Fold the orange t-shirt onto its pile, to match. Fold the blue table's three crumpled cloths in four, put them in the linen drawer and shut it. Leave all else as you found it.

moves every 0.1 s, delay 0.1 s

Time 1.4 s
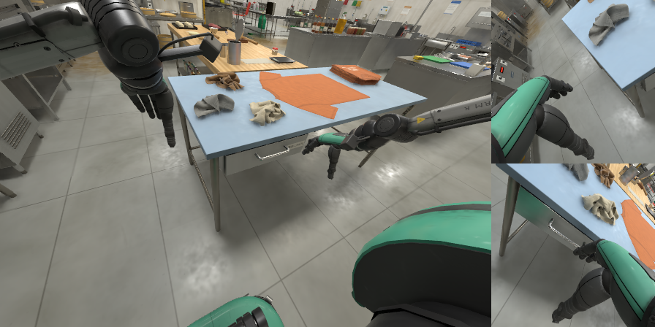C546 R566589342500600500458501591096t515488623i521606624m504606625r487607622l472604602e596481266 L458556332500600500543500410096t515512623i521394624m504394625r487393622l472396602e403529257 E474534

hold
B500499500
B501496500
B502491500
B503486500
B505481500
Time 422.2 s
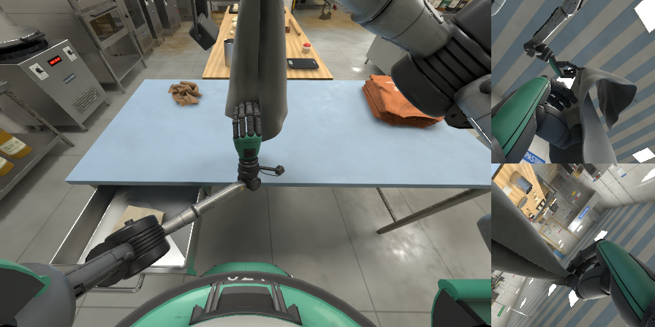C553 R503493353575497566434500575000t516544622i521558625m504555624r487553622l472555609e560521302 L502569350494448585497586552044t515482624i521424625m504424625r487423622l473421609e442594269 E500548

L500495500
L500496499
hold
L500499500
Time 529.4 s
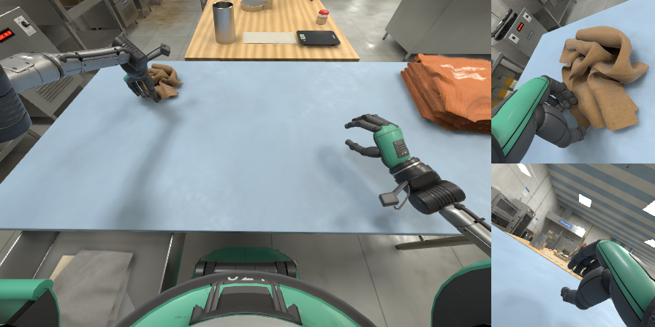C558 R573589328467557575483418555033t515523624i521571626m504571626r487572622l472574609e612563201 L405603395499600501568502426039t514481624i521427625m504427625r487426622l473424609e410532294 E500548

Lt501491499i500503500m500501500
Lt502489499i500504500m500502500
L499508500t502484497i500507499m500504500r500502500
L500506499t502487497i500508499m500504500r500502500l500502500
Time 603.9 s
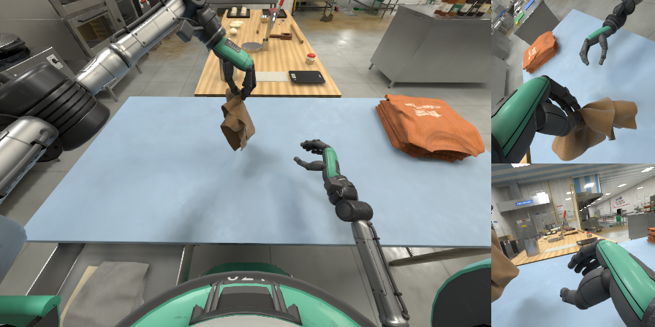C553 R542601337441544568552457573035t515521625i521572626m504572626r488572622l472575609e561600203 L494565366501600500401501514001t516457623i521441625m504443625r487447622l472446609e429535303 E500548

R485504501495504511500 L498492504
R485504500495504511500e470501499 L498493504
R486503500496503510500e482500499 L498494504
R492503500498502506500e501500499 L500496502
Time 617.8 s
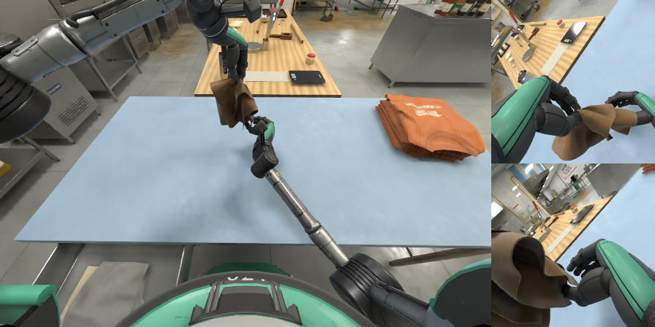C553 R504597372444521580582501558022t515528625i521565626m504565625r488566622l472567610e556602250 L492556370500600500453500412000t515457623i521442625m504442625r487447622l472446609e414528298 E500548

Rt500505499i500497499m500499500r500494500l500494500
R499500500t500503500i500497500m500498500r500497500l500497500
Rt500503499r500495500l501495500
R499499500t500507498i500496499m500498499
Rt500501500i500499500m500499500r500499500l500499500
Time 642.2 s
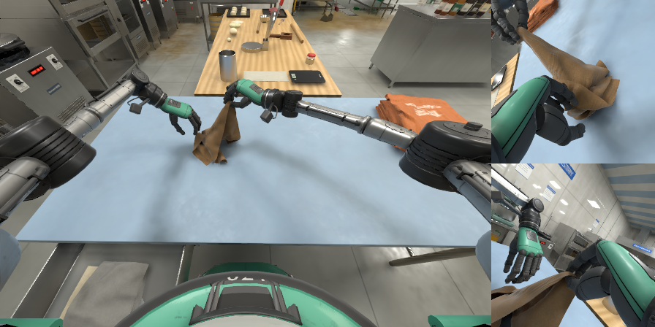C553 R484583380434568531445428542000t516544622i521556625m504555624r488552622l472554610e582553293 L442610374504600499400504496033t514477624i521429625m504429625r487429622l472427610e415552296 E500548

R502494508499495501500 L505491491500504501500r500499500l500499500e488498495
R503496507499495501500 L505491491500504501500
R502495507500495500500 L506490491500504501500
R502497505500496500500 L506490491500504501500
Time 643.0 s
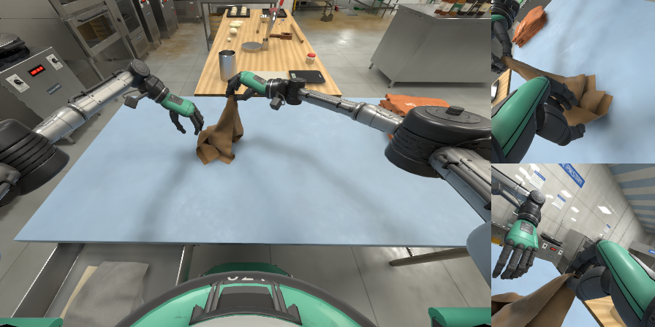C553 R486580386430568521441428536000t516544622i521556625m504555624r488552622l472554610e574548298 L446602367500600500400500507033t514477624i521429625m504429625r487428622l473426610e405550291 E500548

L501498498500501500500
hold
hold
hold
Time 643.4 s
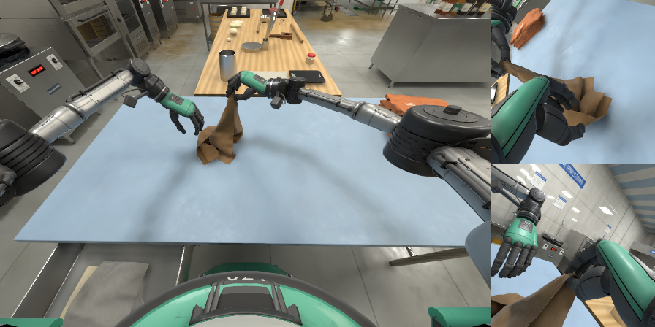C553 R486580386430568521441428536000t516544622i521556625m504555624r488552622l472554610e573548298 L447601366500600500400500508033t514477624i521429625m504429625r487428622l473426610e405550291 E500548

hold
hold
hold
hold
hold
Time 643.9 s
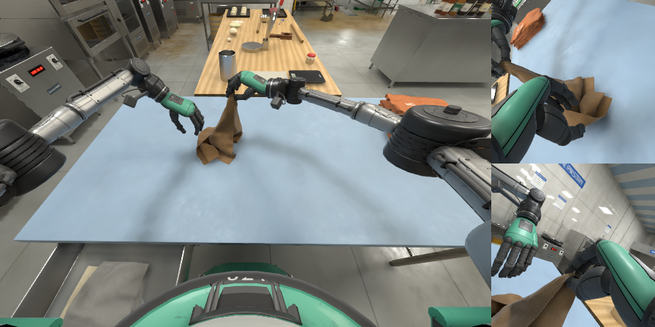C553 R486580386430568521441428536000t516544622i521556625m504555624r488552622l472554610e573548298 L447601366500600500400500508033t514477624i521429625m504429625r487428622l473426610e405550291 E500548

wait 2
L501499498500498500500
L503499496500497500500
L503500495500495499500
L503500495500494499500
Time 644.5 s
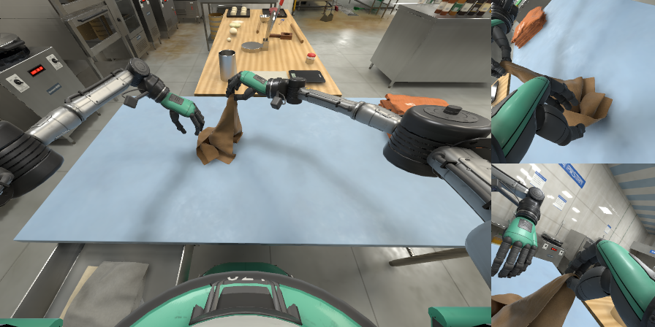C553 R486580386430568521441428536000t516544622i521556625m504555624r488552622l472554610e573548298 L447601365500600500400500505033t514477624i521429625m504429625r487428622l473426610e403551289 E500548

L505500494501492499500
L506499493501491499500l500501500
L507500491500490498500
L507500490500489498500r501501500
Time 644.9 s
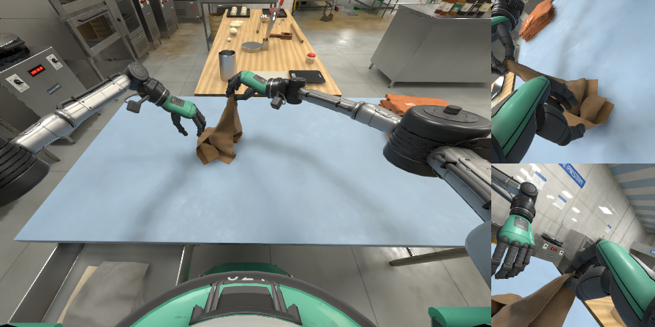C553 R486580386430568521441428536000t516544622i521556625m504555624r488552622l472554610e573548298 L450601363502600501400502493033t514477624i521429625m504429625r487428622l473427610e397552285 E500548

L508500490501488498500
L508500491501488498500t501499500r500501500e484498485
L508500491501487497500i500501500m500501500
R500499500 L509500490501486497500i500499500m501500500r500501500l500501500
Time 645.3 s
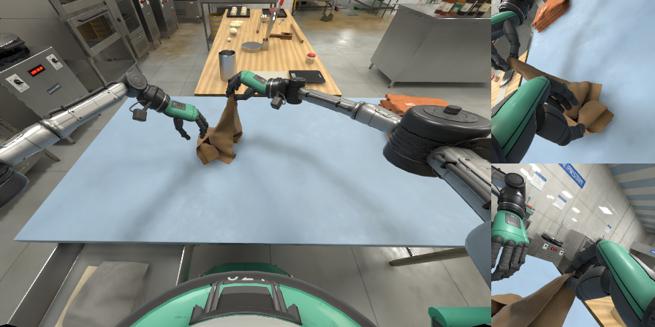C553 R486580386430568521441428536000t516544622i521556625m504555624r488552622l472554610e574548298 L453601359504600503403505475033t515477624i521429625m504429625r488429622l473427610e390552279 E500548

L510500490501485498500t500495499i500502500m500501500
L510500491501484498500t500499500i500499500m499500500
L510501492501484497500t500496500i500502500m500501500
L511501492500484497500t500501500m500501500r500501500l500501500
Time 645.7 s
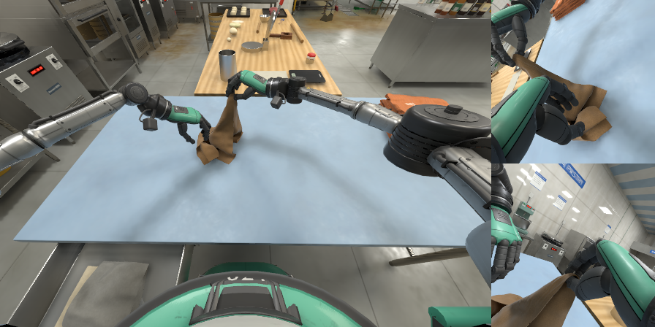C553 R486580386430568521441428536000t516544622i521556625m504555624r488552622l472554610e573548298 L457602355507600506411508454030t515474624i521430625m504430625r488430622l473428610e385551273 E500548

L511501493500483497500t500497500i500503500
L511501495501483498500t500501500i500499500
L511501496501483498500t500501500i500501500m500501500
L511501497502483497500l500501500
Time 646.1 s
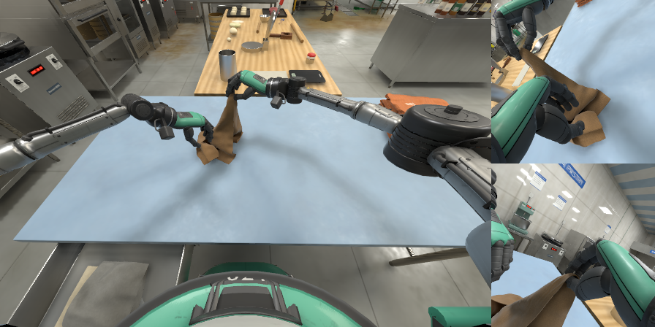C553 R486580386430568521441428536000t516544622i521556625m504555624r488552622l472554610e574548298 L462602353508599509426512434027t515473624i521431625m504431625r488431622l473429610e384551271 E500548

L512502498502483498500i500501500
L513503498503483498500r500501500
L513503499504482499500m500501500e505508503
L513504499504482499500m500499500
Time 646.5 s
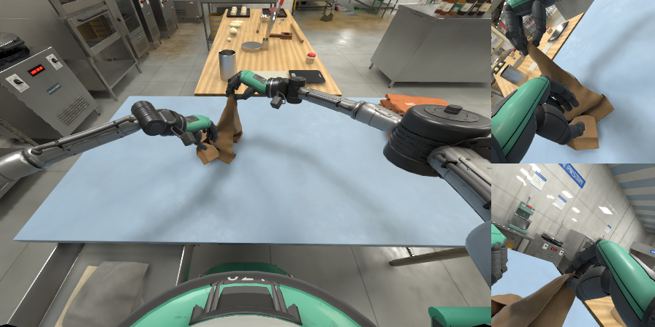C553 R486580386430568521441428536000t516544622i521556625m504555624r488552622l472554610e574548298 L467603352509599514445517418027t515474624i521432625m504432625r488432622l473429610e385554271 E500548

L513505500504483499500t500496500i500502500m500501500
L512506501503484498500t500499500i500501500l500501500
L511507502503484499500t500497500i500502500
L511508501503484499500t500501500i501500500m500499500r500501500
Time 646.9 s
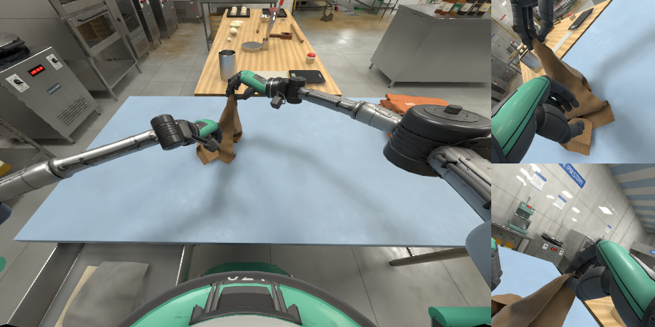C553 R486580386430568521441428536000t516544622i521556625m504555624r488552622l472554610e573548298 L472606353506598521467522408024t515472624i521433625m504433625r488432622l473430610e390561273 E500548

L511509501504485499500i500499500m500501500
L509509501504485499500i500499500m500501500
L508509501503486499500m500501500
L507509502503487499500l500501500
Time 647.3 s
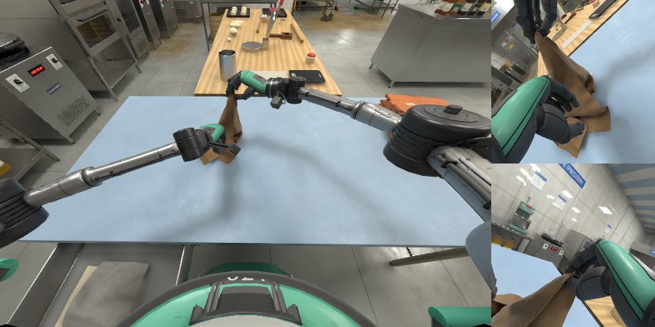C553 R486580386430568521441428536000t516544622i521556625m504555624r488552622l472554610e573548298 L475609354503596527486527405025t515473624i521433625m504433625r488433622l473430610e395567275 E500548

L507510502502488500500t500496500i500503500m500501500
L506510501502489500500t500501500i499500500m500499500
L504512502502490500500t500501500i499500500m500500501e515509504
L503514502503491500500i500499500m500500501e514508504
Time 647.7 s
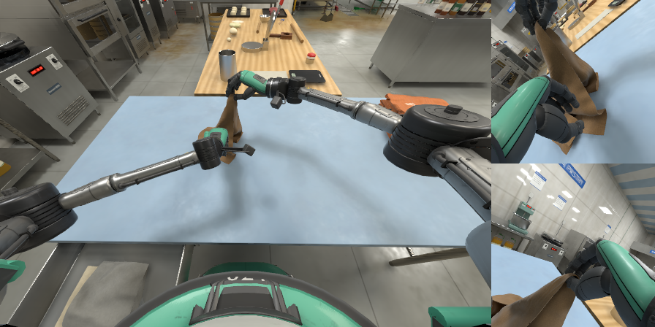C553 R486580386430568521441428536000t516544622i521556625m504555624r488552622l472554610e573548298 L478614354499595530505530405024t515472624i521434625m504433625r488433622l473431610e404574277 E500548

L503515503502492500500m500501500
L503515503502493500500
L502512503501494501500
L502510501501496501500
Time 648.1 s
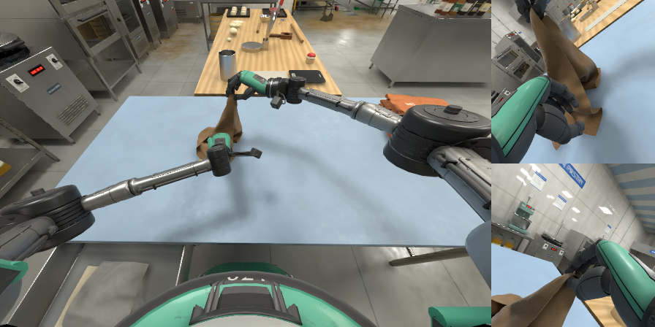C553 R486580386430568521441428536000t516544622i521556625m504555624r488552622l472554610e573548298 L479620356495594533516533407025t515473624i521434625m504434625r488433622l473431610e410578278 E500548

L501506500
hold
L500499500
hold
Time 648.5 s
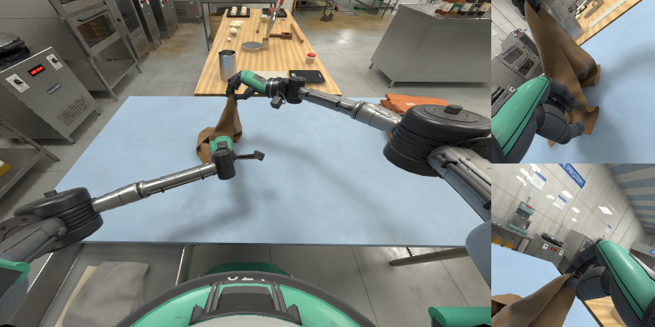C553 R486580386430568521441428536000t516544622i521556625m504555624r488552622l472554610e574548298 L480622356493594533518534408025t515473624i521434625m504434625r488433622l473431610e411578278 E500548

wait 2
L500501500
L499503500
L499505500
L499506501
